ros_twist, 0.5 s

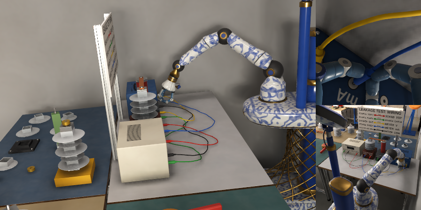R 720 -92 37, 47 8 -88, -31 95 -8, 7, tips 0 -14 133, 8 7 131, -3 8 131. Base. Camera 402 2007 787, 15 -93 -34, -99 -13 -9

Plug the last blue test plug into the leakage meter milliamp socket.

twist: {linear: {x: 0.006, y: 0.002, z: 0.014}, angular: {x: 0.05, y: -0.24, z: -0.03}}
gripper: {position: 0.000}
thumb: {thumb_x: 0.000, thumb_y: 0.000, thumb_z: 0.000}
index: {index_x: 0.000, index_y: 0.000, index_z: 0.000}
middle: {middle_x: 0.000, middle_y: 0.000, middle_z: 0.000}
cmd_vel: {linear: {x: 0.000, y: 0.000}, angular: {z: 0.000}}
